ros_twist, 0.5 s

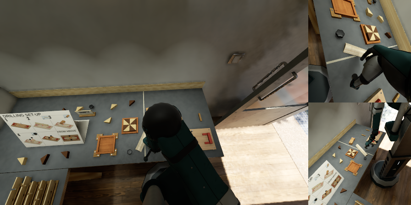R 51 359 74, 3 -31 -95, -3 95 -31, 35, tips 16 13 113, 16 83 115, 6 43 74. Base. Head 53 60. Camera -20 226 955, 30 40 -87, 79 -61 0

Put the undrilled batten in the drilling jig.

twist: {linear: {x: 0.022, y: 0.077, z: -0.005}, angular: {x: 0.37, y: -0.22, z: 0.47}}
gripper: {position: 0.026}
thumb: {thumb_x: 0.000, thumb_y: 0.012, thumb_z: -0.002}
index: {index_x: 0.000, index_y: -0.015, index_z: -0.004}
middle: {middle_x: 0.000, middle_y: 0.000, middle_z: -0.006}
cmd_vel: {linear: {x: 0.000, y: 0.000}, angular: {z: 0.000}}
head: {pan: 0.00, tilt: 0.00}
